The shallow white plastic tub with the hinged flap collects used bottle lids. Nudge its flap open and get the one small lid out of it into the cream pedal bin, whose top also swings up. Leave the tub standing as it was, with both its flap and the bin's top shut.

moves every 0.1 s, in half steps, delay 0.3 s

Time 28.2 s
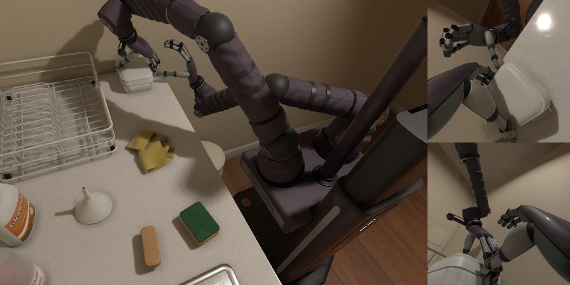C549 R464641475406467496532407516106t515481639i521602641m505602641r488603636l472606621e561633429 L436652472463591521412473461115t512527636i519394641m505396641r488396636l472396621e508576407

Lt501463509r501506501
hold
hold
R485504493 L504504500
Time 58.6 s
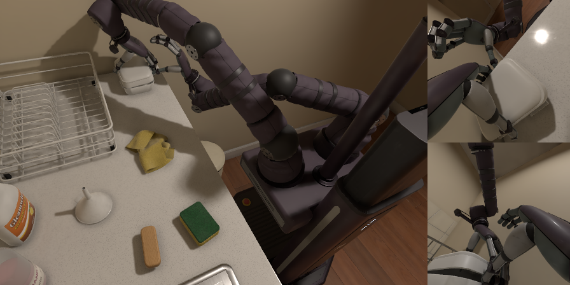C549 R453636471401488502512402513114t510471634i521603641m504603640r488603636l472606621e563620421 L433653470474596511409480463115t513526636i521387639m504389639r488392636l472392619e500586413

Rt513526507
Rt514526507 L515520507498498499500
Rt514527507
Rt514528507
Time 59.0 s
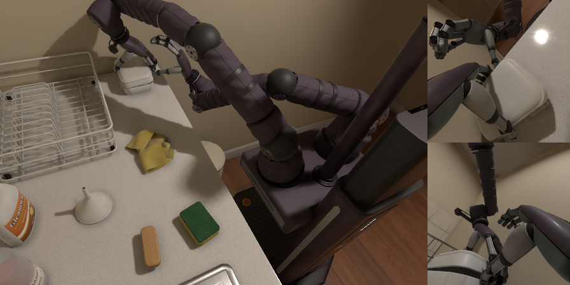C549 R453637471401490502510401513114t512474637i521603641m504603640r488603636l472606621e563619421 L433653470475596512409480463115t512526636i522388639m504389639r488392636l472392619e500587413

R491476487t514529507
Rt514531507
Rt514532507
R494480489t514533507 L514518509
R498486490t514533507 L514514509
R503494495t514533507 L514512509
R508500497t514532507e494526504 L514510509
R508500497t513530506 L514508509
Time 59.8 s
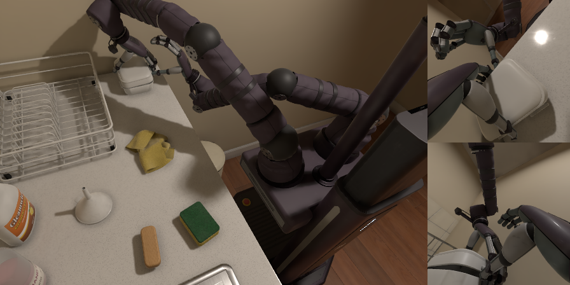C549 R454637471401490502510401512111t514476638i521603641m504603640r488603636l472606621e563619421 L433653470475596511409480463115t512527636i522388639m504389639r488392636l472392619e500587413

R506496496t512526505 L513508506
R503490495t510521504 L511508505
Rt509519503 L509508504
Rt508518503
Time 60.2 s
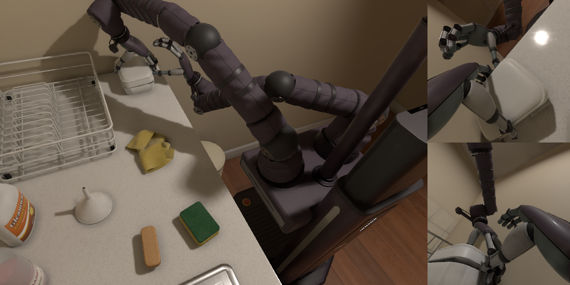C549 R456640472401488502512402512102t518486641i521603641m504603640r488603636l472606621e562622421 L433653470475596511409481464115t514526637i522388639m504389639r488392636l472392619e500587413

R497486492t507516503
Rt507515503
Rt506514503 Lt500478506i499519503m500509501r500505501
R499492493t506514503 Lt500490504i499508502m500504501r500502500
R503502495t506513503 Lt500501500i500499500m500499500r500499500
R503506497t505512502 L506508505t501501499i500497498m500497498r500497500l500498500
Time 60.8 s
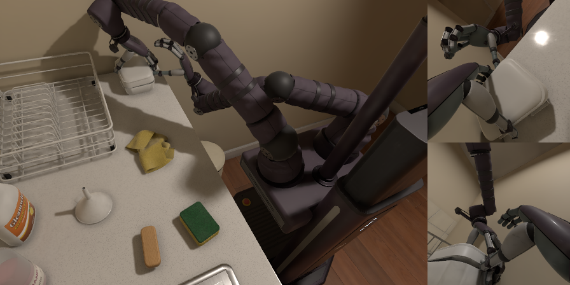C549 R456640472401487502513402513102t518486641i521603641m504603640r488603636l472606621e562623421 L433653470475596511409481463115t514526637i522387639m504389639r488392636l472392619e500587413

R503506499t503509502 L507504503t501499500i500494497m500494497r500494499l500496499
Rt501503500 L509500504t502504497i500491494m500491494r500486493l498485490
Rt499499500 L510498502t502502498i500494496m500493496r500491494
R499492497t498497499 Lt505501498r500493495l499491493
